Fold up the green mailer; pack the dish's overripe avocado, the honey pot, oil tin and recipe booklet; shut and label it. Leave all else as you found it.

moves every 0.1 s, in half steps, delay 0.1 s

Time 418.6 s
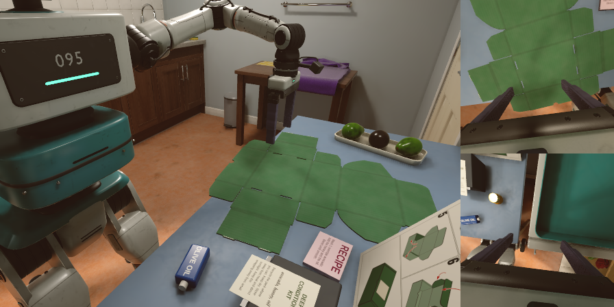C528 R443560268500600500449500414128e369505262 L537583438500600500449500414128e490503495

hold
B499500502
B498500508
B495500517
B492500526
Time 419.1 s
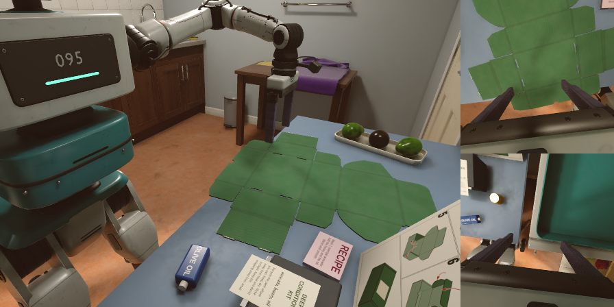C528 R444560269500600500451500413128e370505262 L536582440500600500451500413128e488503496

L499500502 B490500533
R502500501 B488499541
R502500501 L499500502 B485499548
B483499555
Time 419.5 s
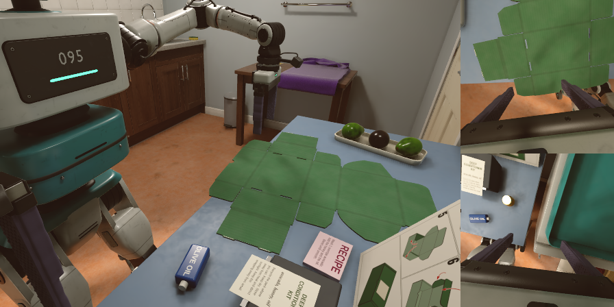C528 R454560277500600500460500408128e380505261 L526583457500600500461500408128e474503507

R499498502 B482499561
L500500503 B480499566
B479499571
B477499575
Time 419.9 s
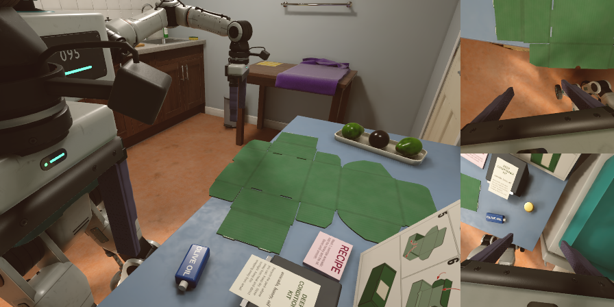C528 R468560293500600500478500402128e397505264 L504583485500600500479500402128e445504522

R502500501 B476498578
B476498580
B476498582
R500500500 B475498582
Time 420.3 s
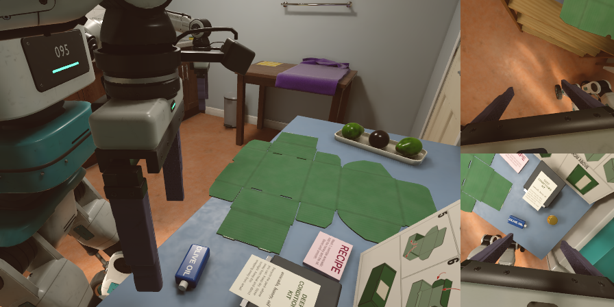C528 R481560317500600500502500400128e419504272 L470583512500600500503500400128e405504534

B475498582
B476498581
B477498579
B477499575
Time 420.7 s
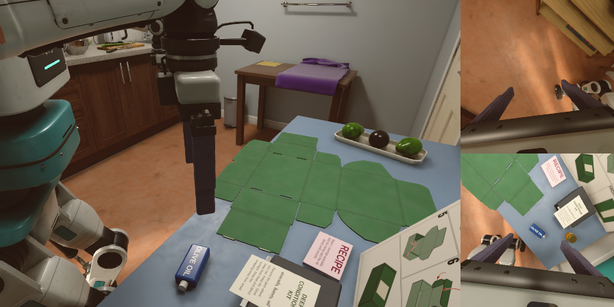C528 R487560345500600500527500404128e438504285 L429583530500600500527500404128e360504536

B478499572
B479499568
B481499562
L501500498 B483499556
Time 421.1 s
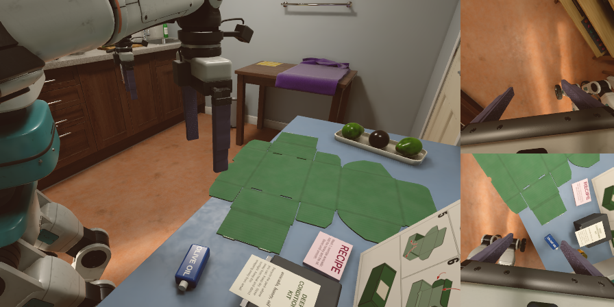C528 R487560369500600500547500412128e453504301 L390583538500600500547500412128e321504528

R501500498 B485499550
B487499543
B490499535
B492500528
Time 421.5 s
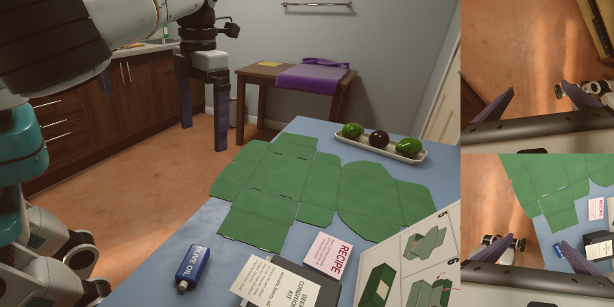C528 R484560385500600500559500419128e460505313 L364583538500600500559500420128e295504518

R501500498 L503500500 B494500520
B497500511
R500500497 L503500500 B500500504
R501502498 B506500501
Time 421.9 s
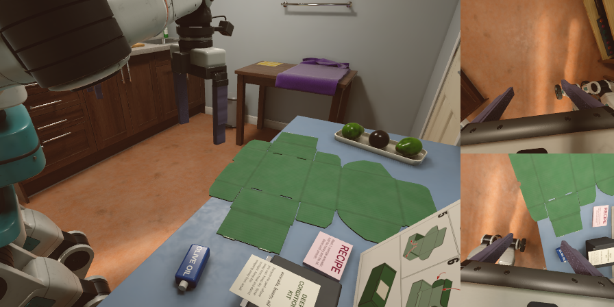C528 R483560390500600500563500423128e463505319 L355582537500600500563500423128e285503512

B515500502
B525500504
B533500506
B541501508
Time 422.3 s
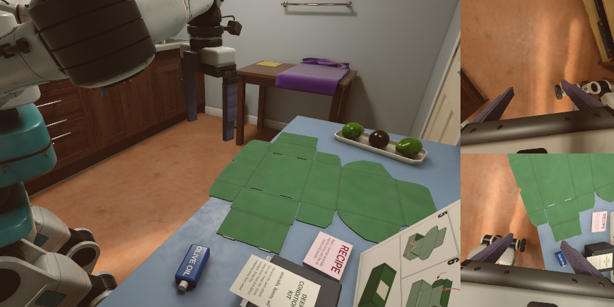C528 R489560396500600500564500423128e468505323 L360583542500600500564500423128e289503516

B548501509
B554500510
B559500511
B563501512
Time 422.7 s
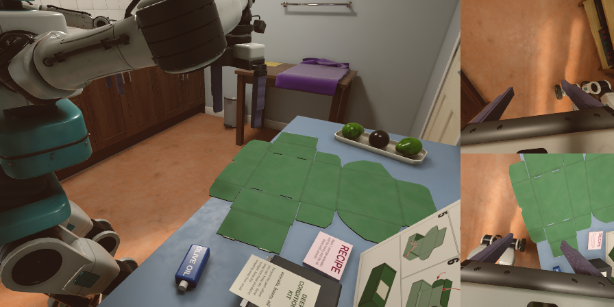C528 R505560414500600500566500425128e485505339 L373583556500600500566500425128e302503527

B567501513
B569501513
B570501513
B569501513
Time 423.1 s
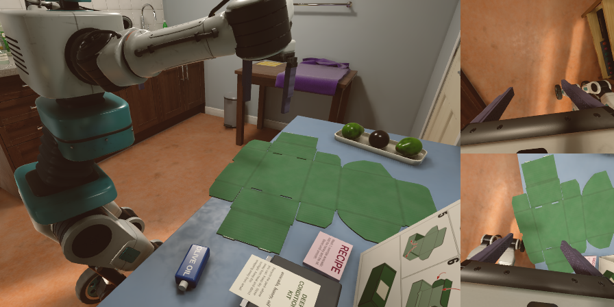C528 R527560439500600500569500428128e509505363 L389583576500600500569500428128e318503544

B567501512
B565500512
B561500511
B556501511
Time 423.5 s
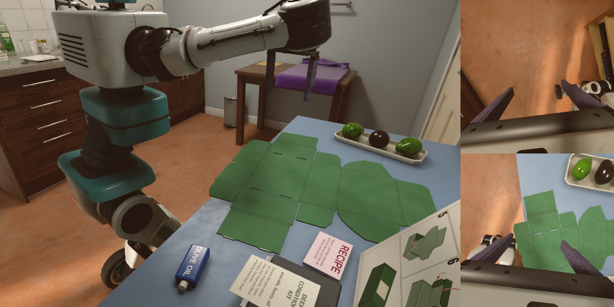C528 R547560465500600500572500430128e533505389 L404583596500600500572500430128e335503562

B550501509
B544500508
B537500507
B528500506
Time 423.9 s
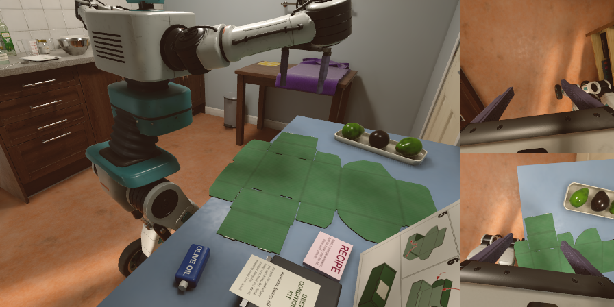C528 R562560484500600500573500432128e550505409 L415583611500600500574500432128e348503576

B519500504
L498498499 B511500502
B503500499
B499500493
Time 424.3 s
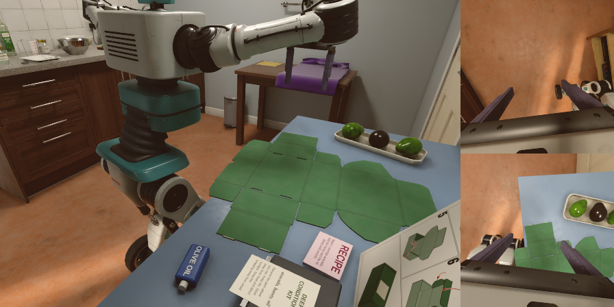C528 R566560491500600500574500433128e557505417 L418583617500600500574500433128e353503582

B499500485
B499500477
B499500469
R500500497 B499500461
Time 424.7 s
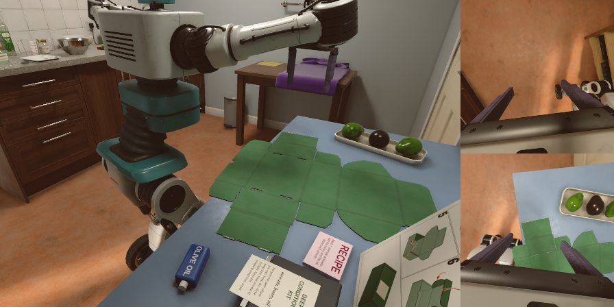C528 R567560483500600500570500429128e555505412 L426583617500600500571500429128e357503585

L501500498 B499500454
L503500500 B498500447
B497500441
B497501436
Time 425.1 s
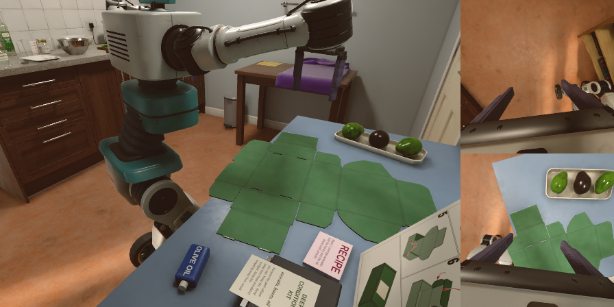C528 R566560462500600500559500419128e545505395 L447583616500600500560500420128e373503594

R500500497 L500500500 B497501431
B497500426
B497500423
L501498498 B497500421
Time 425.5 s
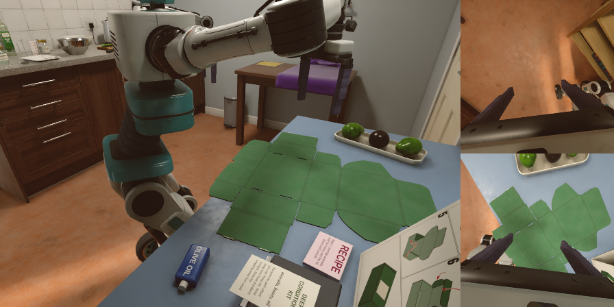C528 R560560433500600500541500409128e525505372 L476583608500600500541500409128e399502602

B496500419
B496500418
L501500498 B496500417
B497501418
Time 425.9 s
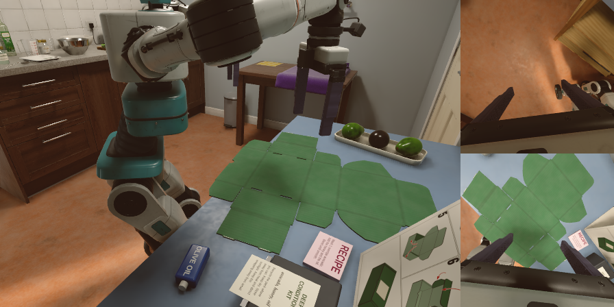C528 R546560401500600500517500401128e497505351 L508582592500600500517500402128e431502605

B497501420
B497500423
B497500426
B497500429
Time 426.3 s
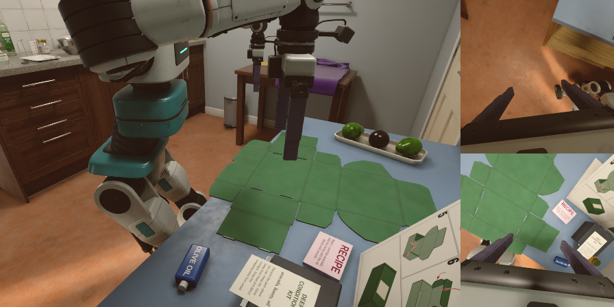C528 R525560375500600500493500400128e465505338 L533583570500600500493500400128e463502601

L499500502 B497500434
B497500440
B497500446
R502500501 B498500452
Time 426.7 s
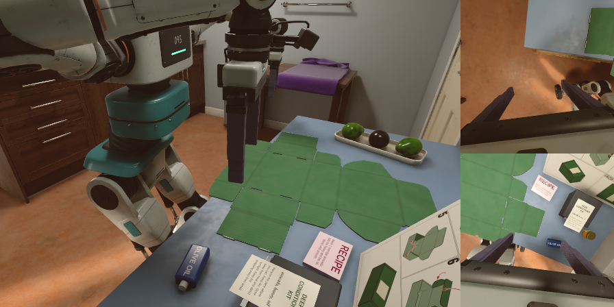C528 R503560358500600500474500404128e436505333 L549582547500600500474500403128e487502591

B498500459
L500500503 B499500467
B499500475
R502500501 B499500482
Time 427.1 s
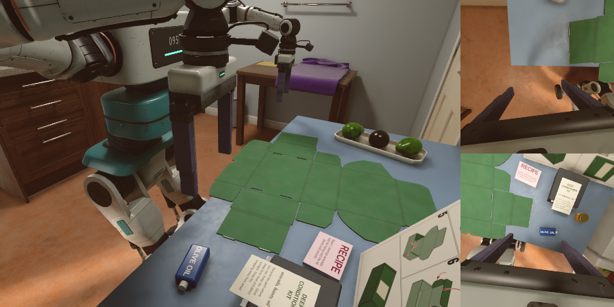C528 R489560350500600500463500407128e418505333 L557582533500600500463500407128e501502583

L499502502 B499500490
R502500501
hold
hold
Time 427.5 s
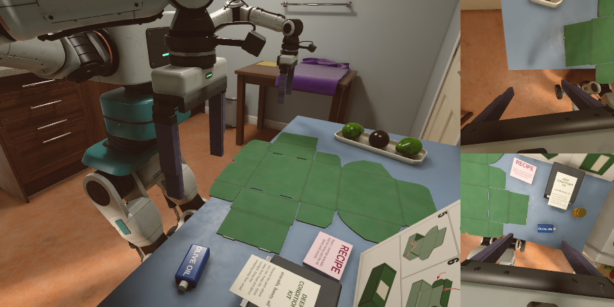C528 R486560349500600500460500408128e414505334 L558583530500600500460500408128e504503581

hold
hold
R500504500 L500504500
R500518500e500518500 L500518500e500518500
R500534500e500536500 L500536500e500536500
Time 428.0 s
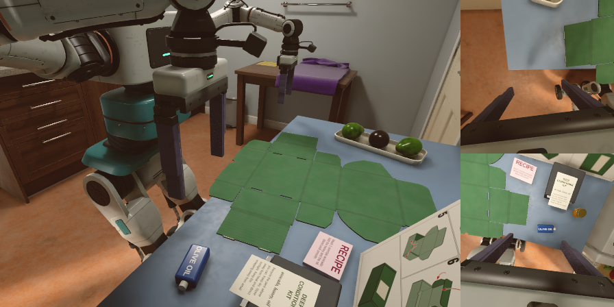C528 R486561349500600500460500408128e414505334 L558583530500600500460500408128e504503581

R500546500e500546500 L500546500e500544500
R500550500e500544500 L500548500e500544500
R500548500e500544500 L500546500e500544500
R500536500e500542500 L500538500e500542500
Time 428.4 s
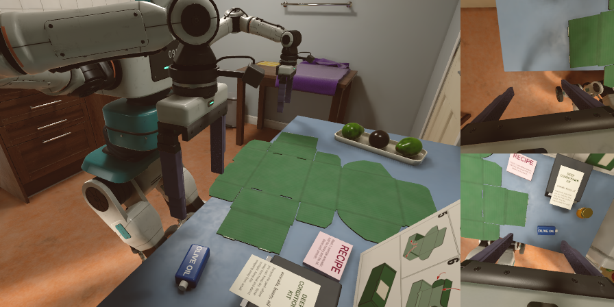C528 R486571349500600500460500408128e414514334 L558594530500600500460500408128e504512581

R500520500e502530501 L500522500e500530500
hold
hold
hold
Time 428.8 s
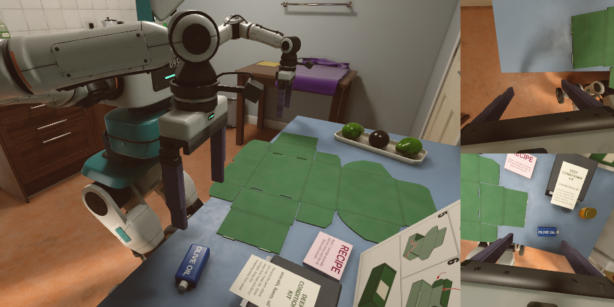C528 R486575349500600500460500408128e414520334 L558597530500600500460500408128e504518581

hold
R500502500
hold
L504504501500500497500
L510506503499500494500
L515510503497500490500
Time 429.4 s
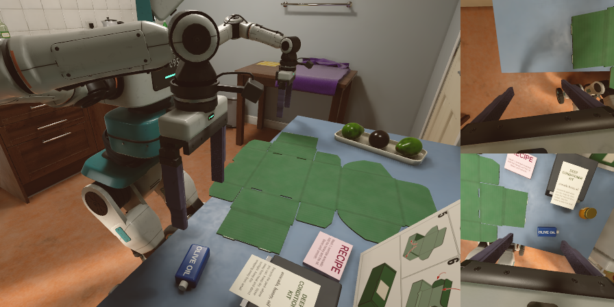C528 R486575349500600500460500408128e414520334 L558598530501600500460500408128e504518581

L522514504495502487500e488516513
L528518503493504483500e484518516
L534522500492504480500e483524517
L538524495490506476500e486538517
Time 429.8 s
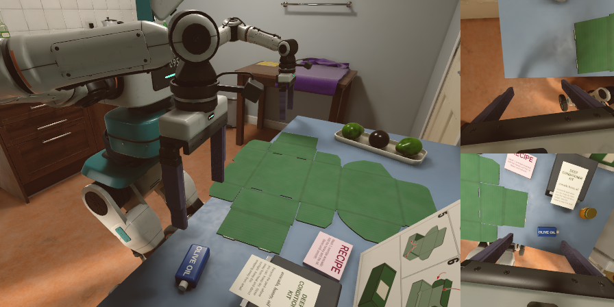C528 R486575349500600500460500408128e414520334 L563601531510599496459501409128e502521584

L544522487488510472500e480544520
L546520474486514468500e483550517
L546518459486518465500e485554514
L546512442484522461500e483560513
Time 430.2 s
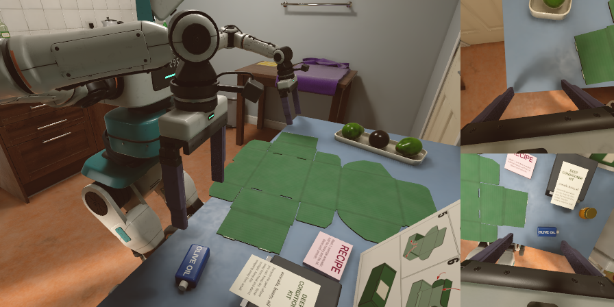C528 R486575349500600500460500408128e414520334 L572606528530595487453502412128e498530587

Re500500500 L544502421480526456500e486570509
L503502500501500498500
hold
hold
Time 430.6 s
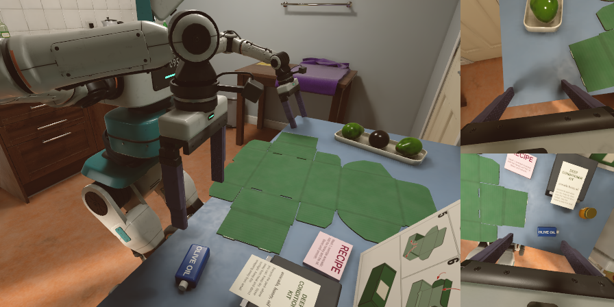C528 R486575349500600500460500408128e414520334 L576607524538590481448504415128e497534588

hold
hold
L496476492
L490448483
L486422475
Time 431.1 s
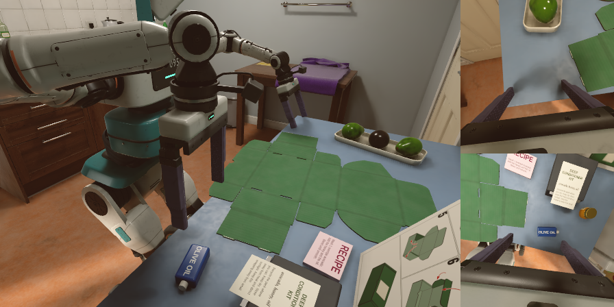C528 R486575349500600500460500408128e414520334 L576605523538590480448504415128e497534588

L481410472
L481404469
L481406469
L484424474
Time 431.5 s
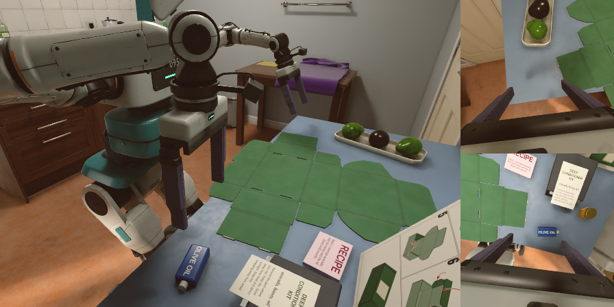C528 R486575349500600500460500408128e414520334 L572586517538590481448504415128e497524587

L490450483
L496476492
L500492497
hold
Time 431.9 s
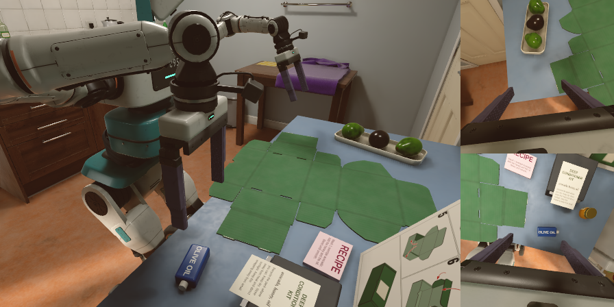C528 R486575349500600500460500408128e414520334 L569574513538590481448504415128e497516585

hold
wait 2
L503500500498500499500
L506502499497498498500
L511502498494496495500
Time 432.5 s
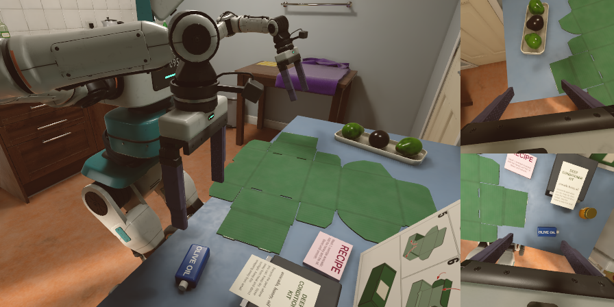C528 R486575349500600500460500408128e414520334 L570574513538590480448504415128e497516585

L518504496490494493500
L525504493487494491500
L530506489483494490500e493530513
L534506487479492488500e495536511
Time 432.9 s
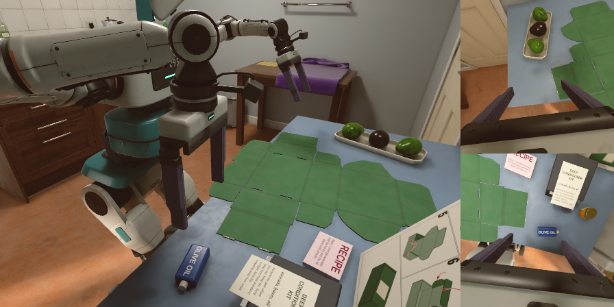C528 R486575349500600500460500408128e414520334 L573575512544587476451500413128e497521586

L538502481477492484500e497548510
L538502471473492483500e497556510
L537500462468494482500e496562509
L535496451465496480500e499572504
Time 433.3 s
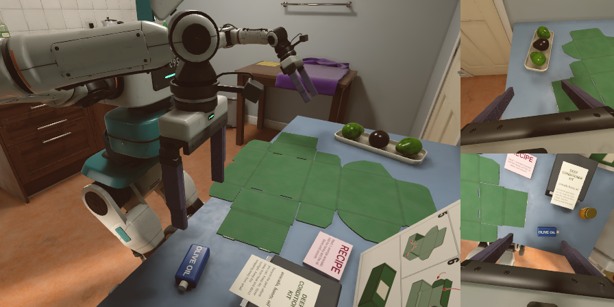C528 R486575349500600500460500408128e414520334 L581576508554576464456489411128e496530589

L533490437462498478500e503578500
L526484423459502478500e510580490
L517470404455508477500e517584480
L506456389453512473500e520584472
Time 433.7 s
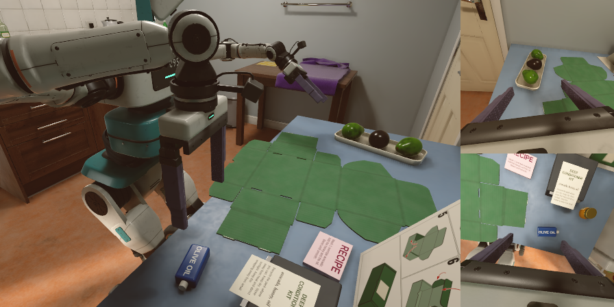C528 R486575349500600500460500408128e414520334 L588574494565554446454472416128e497546588

L491440378456518466500e523580465
L478422376460526456500e526572457
L465410381469530448500e528562454
L451408393479530436500e531548453
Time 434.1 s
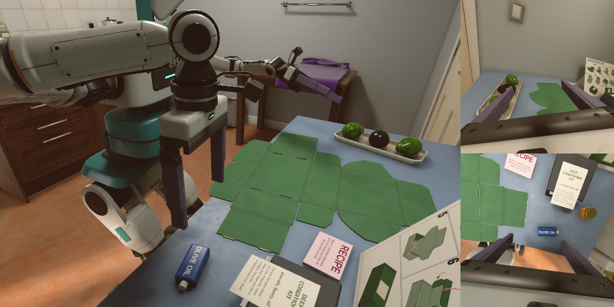C528 R486575349500600500460500408128e414520334 L587561469564516425434461436128e502564581

L439408407490528424500e530534458
L433418425501524412500
L432430444512518401500
L438450460523510389500
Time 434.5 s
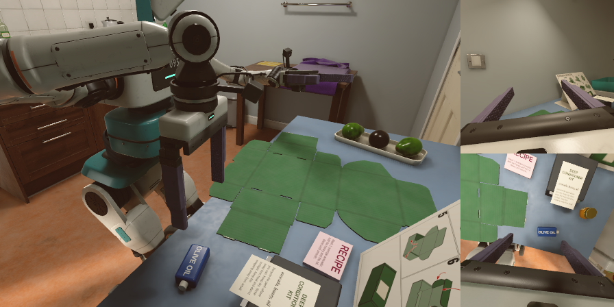C528 R486575349500600500460500408128e414520334 L574542448544479413411501455128e509572571

L442470471529504381500e521486488
L445494478533502376500e517486490
L438516473533506376500e520482490
L415528461530516376500
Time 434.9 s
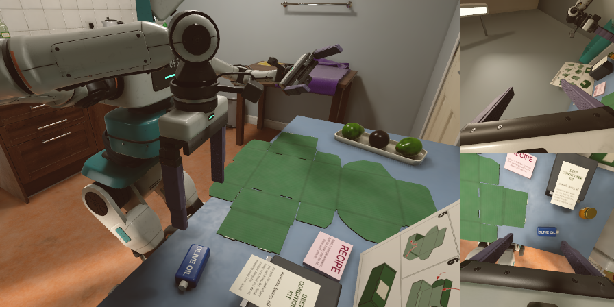C528 R486575349500600500460500408128e414520334 L561535440516472405446578468128e514569568

L380530444525534390500
L352522435519550412500
L338520441516556433500e553470437
L339526456518556441500e550460437
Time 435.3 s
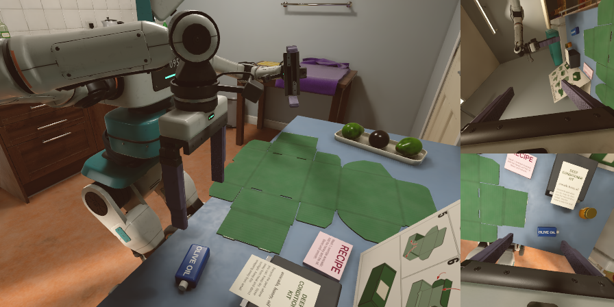C528 R486575349500600500460500408128e414520334 L537540429476491403518597487128e522565560

L352538473521554444500e547454435
L371552488524552443500e542448434
L393562502524548443500e536442437
L418568515524544443500e528438444
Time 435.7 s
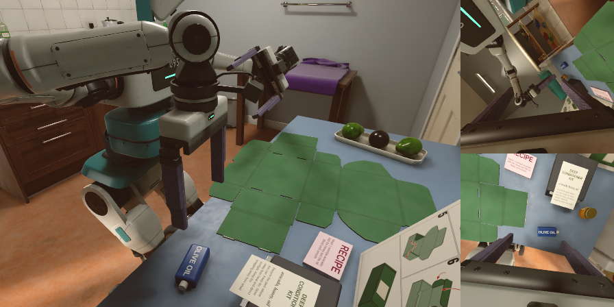C528 R486575349500600500460500408128e414520334 L505549422442524422554583486128e532555546

L441572524526540443500e522436445
L463572530528536444500e517432448
L485566534527534445500e511430454
L503560537526530447500e505432455
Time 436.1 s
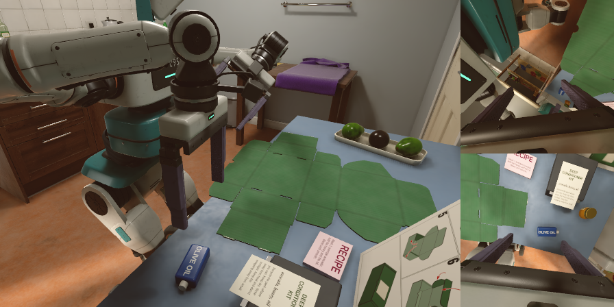C528 R486575349500600500460500408128e414520334 L491564427441562449579557479128e537541534

L518550537525524449500e500436458
L528542537525522451500e497438463
L537534534523518455500e493442465
L541524532520514458500e491448471
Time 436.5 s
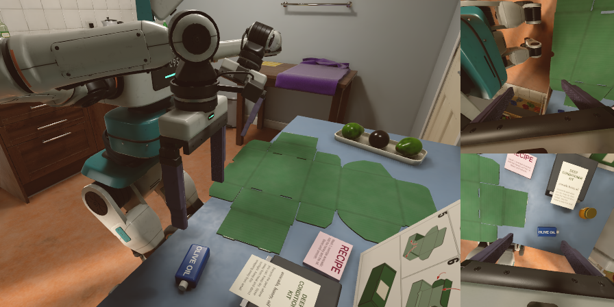C528 R486575349500600500460500408128e414520334 L494576435463589473591529470128e537527525

L542516530520512462500e490452473
L540510526519510467500e489456477
L536504521515508472500e490464480
L532500518512506477500e491472486
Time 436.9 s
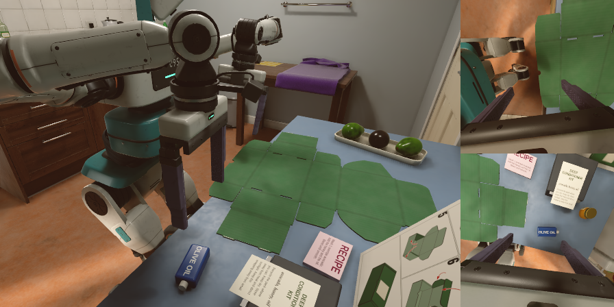C528 R486575349500600500460500408128e414520334 L503580442488599490593507463128e535516520

L527498514508504481500e491476489
L519500511507504487500
L510500507504502491500
L503500502
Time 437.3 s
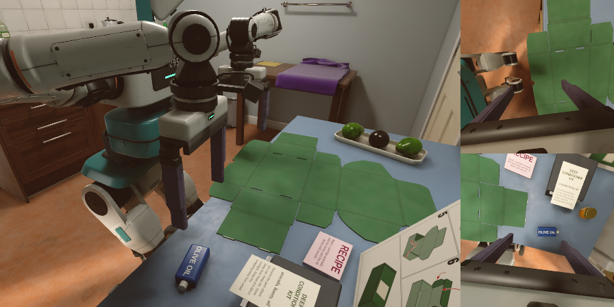C528 R486575349500600500460500408128e414520334 L509579445503600497592497460128e533511517

hold
L500500500
hold
R500500500500500500497 L500500500500500500485
R516506516504512501500 L500504500
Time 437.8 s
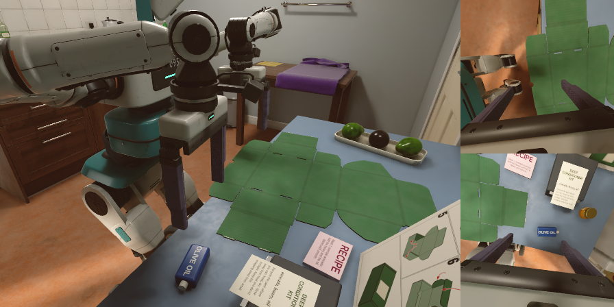C528 R486575349500600500460500408128e414520334 L509579445505600498591495460128e533511517

R541514539509528504493 L500510500500500500460
R566522562517546507500 L500520500
R583526579521560508500 L500526500500500503486
R592530588523566509500e590492523 L500544500
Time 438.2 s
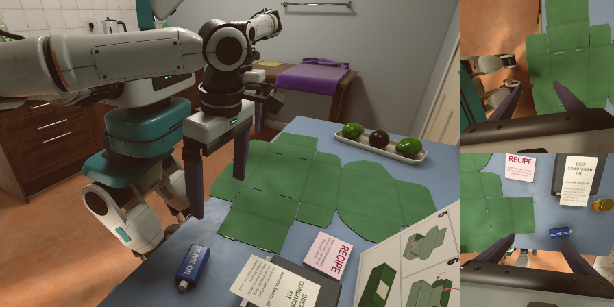C528 R497579359497600510438506422121e423518335 L509583445504600498591495460080e533512517

R595530590524566508500e585496526 L502568501
R597530592524566508500e581504528 L500568500
R598530590524568508500 L501546498
R599528588524568508500 L500522500
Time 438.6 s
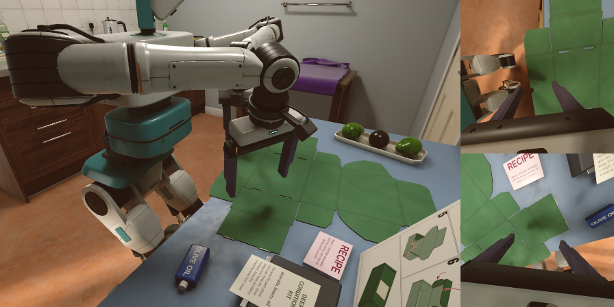C528 R517585379499596528408510463121e443517341 L509595445504600498592496460080e535518515

R599528588523568506500 L500508500
R599530588523568506500
R600532587524566505500e555518537
R586552572521556505500
